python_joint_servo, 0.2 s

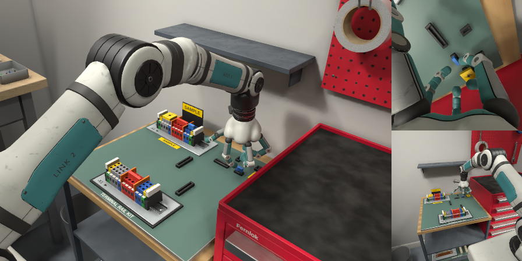R joints 1 52 62 0 62 94, 765 -16 58, 6 -1 -100, -8 -100 0, 102, tips 0 -123 124, 19 -6 147, 16 22 108, -16 22 108, -19 -7 147. Torso joints 594. Base. Camera 4 -411 650, 70 51 -50, 61 -80 3
arm.servo_j([0.021, 0.915, 1.089, -0.008, 1.074, 1.634])
arm.gripper.move(0.102)
arm.move_thumb(0.000, -0.123, 0.124)
arm.move_index(0.019, -0.006, 0.147)
arm.move_middle(0.016, 0.022, 0.108)
arm.move_ring(-0.016, 0.022, 0.108)
arm.move_little(-0.019, -0.007, 0.147)
torso.move(0.594)
base.move(0.000, 0.000, 0.000)

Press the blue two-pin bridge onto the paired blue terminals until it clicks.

arm.servo_j([0.022, 0.916, 1.091, -0.010, 1.065, 1.634])
arm.move_little(-0.020, -0.006, 0.146)
